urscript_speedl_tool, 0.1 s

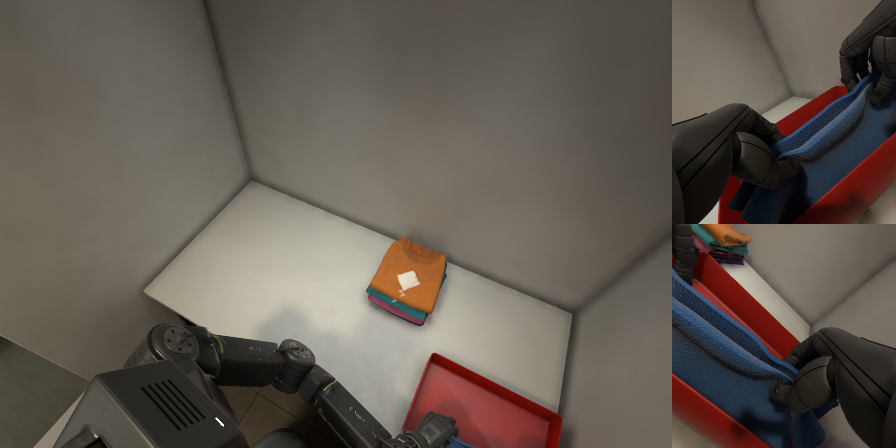R 381 964 68, 9 98 18, 44 -20 88, 5, tips 13 32 104, 17 50 104, 4 50 105, -11 47 102, -24 48 92. L 257 965 129, 49 87 2, -62 37 -69, 3, tips 14 -32 104, 17 -48 105, 4 -47 104, -11 -42 102, -24 -43 92. Base. Camera 1069, -1 78 62, 100 1 0

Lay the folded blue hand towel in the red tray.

speedl(in_tool([-0.003, 0.074, 0.041, 0.11, 0.03, 0.00]), a=5) # right
rq_move(255) # right
set_thumb([0.000, 0.000, 0.000]) # right
set_index([0.000, 0.000, 0.000]) # right
set_middle([0.000, 0.000, 0.000]) # right
set_ring([0.000, 0.000, 0.000]) # right
set_little([0.000, 0.000, 0.000]) # right
speedl(in_tool([-0.036, -0.071, 0.044, -0.16, 0.00, -0.07]), a=5) # left
rq_move(255) # left
set_thumb([0.000, 0.000, 0.000]) # left
set_index([0.000, 0.000, 0.000]) # left
set_middle([0.000, 0.000, 0.000]) # left
set_ring([0.000, 0.000, 0.000]) # left
set_little([0.000, 0.000, 0.000]) # left
set_base([0.000, 0.000, 0.00])
